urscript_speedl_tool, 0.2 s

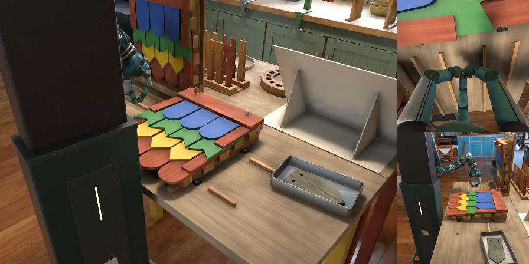R -206 556 1110, 0 100 0, -99 0 -13, 12, tips 0 -13 152, 11 6 153, -14 8 152. Base. Camera 633, 1 53 85, 100 -1 0

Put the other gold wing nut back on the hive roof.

speedl(in_tool([0.042, -0.090, -0.165, -0.03, 0.00, 0.09]), a=5)
rq_move(255)
set_thumb([0.000, 0.000, 0.000])
set_index([0.000, 0.000, 0.000])
set_middle([0.000, 0.000, 0.000])
set_base([0.000, 0.000, 0.00])
